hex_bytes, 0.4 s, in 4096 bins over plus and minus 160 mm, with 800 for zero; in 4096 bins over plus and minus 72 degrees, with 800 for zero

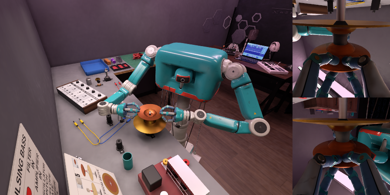R -46 554 697, 99 0 -13, 9 -70 71, 9, tips 0 -8 120, 11 0 121, 0 15 120, -16 0 121. L 84 554 680, -99 -2 13, -10 72 -69, 9, tips 0 11 121, 14 0 117, 0 -12 119, -14 0 120. Base. Camera 725, 0 55 84, 100 0 0

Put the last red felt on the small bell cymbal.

7FA8585B38A18688DBB0180074781F89080081A8008618187A38008137628B56367338A67C1A048008D98078B080083180075482D764800812800800800
